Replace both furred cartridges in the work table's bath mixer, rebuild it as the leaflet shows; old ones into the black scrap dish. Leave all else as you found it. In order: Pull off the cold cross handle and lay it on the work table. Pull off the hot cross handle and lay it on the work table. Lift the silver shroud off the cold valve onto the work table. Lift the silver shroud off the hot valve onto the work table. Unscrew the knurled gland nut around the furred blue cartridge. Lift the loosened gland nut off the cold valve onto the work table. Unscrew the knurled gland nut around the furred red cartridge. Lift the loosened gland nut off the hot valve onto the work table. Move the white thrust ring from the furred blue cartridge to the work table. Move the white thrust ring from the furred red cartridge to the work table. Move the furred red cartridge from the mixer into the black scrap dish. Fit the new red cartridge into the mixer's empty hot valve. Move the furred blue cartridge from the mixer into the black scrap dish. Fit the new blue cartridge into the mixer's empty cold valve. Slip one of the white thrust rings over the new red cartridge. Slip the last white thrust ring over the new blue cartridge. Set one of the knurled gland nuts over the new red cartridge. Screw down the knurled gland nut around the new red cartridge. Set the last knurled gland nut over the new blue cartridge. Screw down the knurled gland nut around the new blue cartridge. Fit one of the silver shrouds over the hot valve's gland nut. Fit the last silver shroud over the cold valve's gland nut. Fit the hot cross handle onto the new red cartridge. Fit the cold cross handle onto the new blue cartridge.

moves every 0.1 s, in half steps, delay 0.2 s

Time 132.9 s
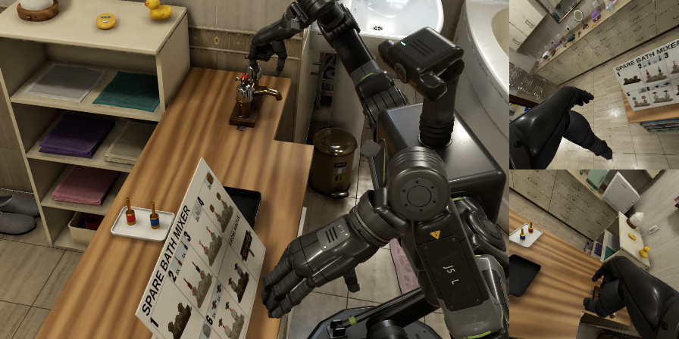C539 R507682566501600499407501537023t515521624i515573626m506544574r490540566l478539560e558675615 L517658373500600500599500515096t515512623i521394624m504394625r487393622l472396602e578673352

R499498498
hold
hold
hold
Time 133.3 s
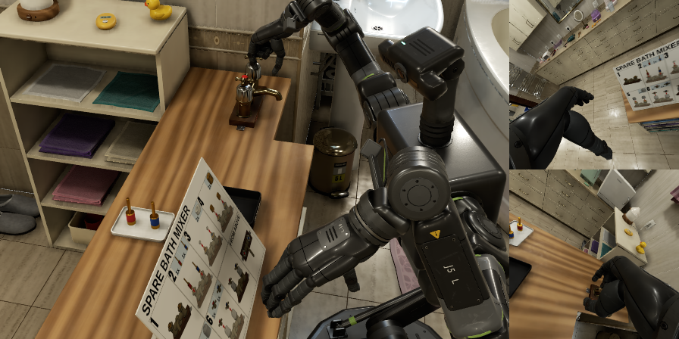C539 R507684571500600500408500540023t515521624i515573626m506544574r490540566l478539560e562680618 L517658373500600500599500515096t515512623i521394624m504394625r487393622l472396602e578673352

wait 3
R500496500
hold
R500498500
hold
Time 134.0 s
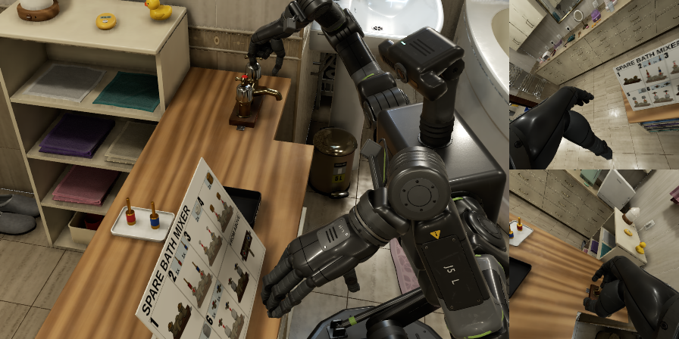C539 R507683571500600500408500540023t515521624i515573626m506544574r490540566l478539560e562680617 L517658373500600500599500515096t515512623i521394624m504394625r487393622l472396602e578673352

R499500503
R494504513
R484510528500498500500
R472520551
R464528573500496500500
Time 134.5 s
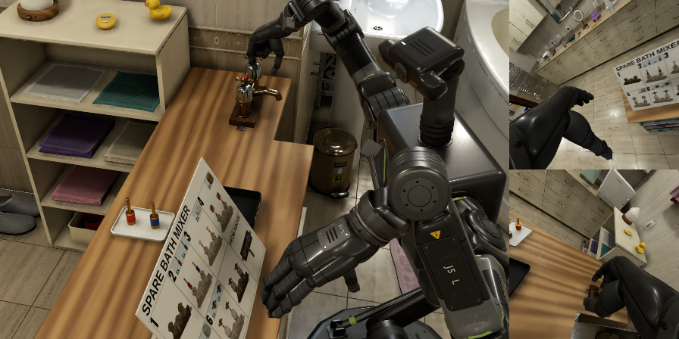C539 R506684573500600500408500540023t515521624i515573626m506544574r490540566l478539560e562681618 L517658373500600500599500515096t515512623i521394624m504394625r487393622l472396602e578673352

R459534587500496500500
R462536597500496500500e530552508 Le501500502
R472536602e539546507 Le501500502
R486534606501498502500
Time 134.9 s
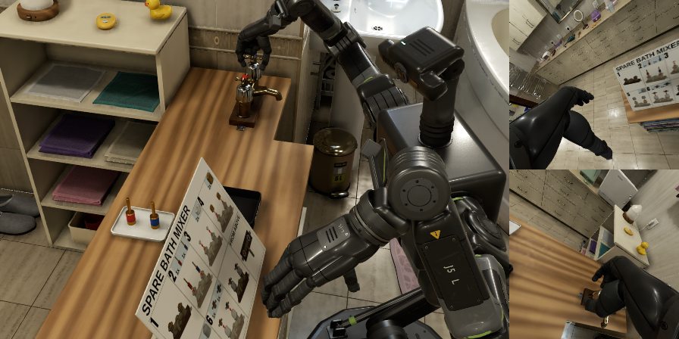C539 R498690588500600499407501537023t515521624i515573626m506544574r490540566l478539560e565691619 L517658373500600500599500515096t515512623i521394624m504394625r487393622l472396602e578673352

R497532609
R506526608501498502500
R514528606
R518528605e524532497
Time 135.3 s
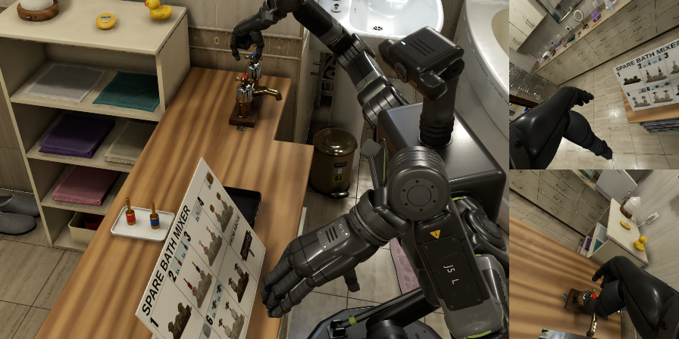C539 R495698611500600499406501535023t515521624i515573626m506544574r490540566l478539560e573700621 L517658373500600500599500515096t515512623i521394624m504394625r487393622l472396602e578673352

R520526604
R518526605
R517528604
R517528604
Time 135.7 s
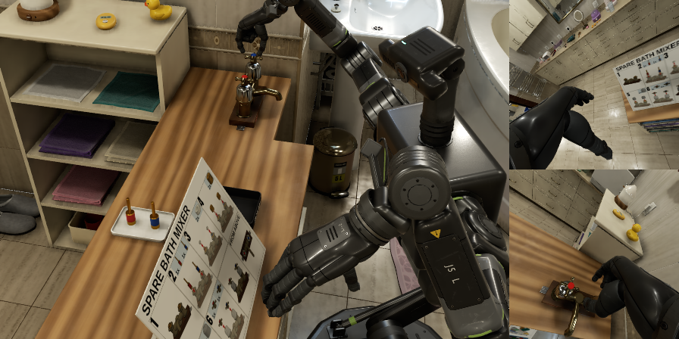C539 R499704634500600499406501535023t515521624i515573626m506544574r490540566l478539560e579706620 L517658373500600500599500515096t515512623i521394624m504394625r487393622l472396602e578673352

R517524595e497504499
R514520582
R509512555
R505506532
